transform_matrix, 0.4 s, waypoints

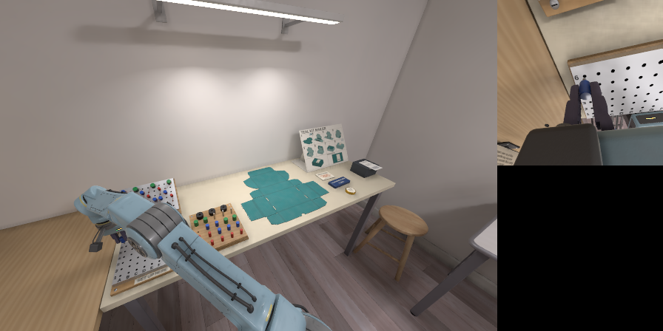R 600 425 48, 0 0 -100, 0 -100 0, 14. Camera 22 146 610, 79 -36 -50, -42 -91 0
matrix: 1.000 0.000 -0.001 0.600 0.000 -1.000 -0.001 0.425 -0.001 0.001 -1.000 0.048; gripper: 0.014

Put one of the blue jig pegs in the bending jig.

matrix: 1.000 0.000 0.000 0.600 0.000 -1.000 0.000 0.425 0.000 0.000 -1.000 0.044; gripper: 0.000
